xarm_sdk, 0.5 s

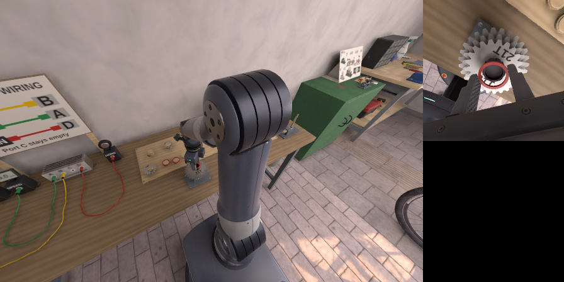R 392 8 125, 0 0 -100, 77 -64 0, 42. Base. Camera 12 117 688, 62 -31 -72, -45 -89 0
arm.set_servo_cartesian([391.8, 8.5, 124.7, -180.0, 0.0, 50.0])
arm.set_gripper_position(327)
base.move(0.0, 0.0, 0.0)

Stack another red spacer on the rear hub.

arm.set_servo_cartesian([393.0, 9.2, 123.3, -180.0, 0.0, 50.0])
arm.set_gripper_position(280)
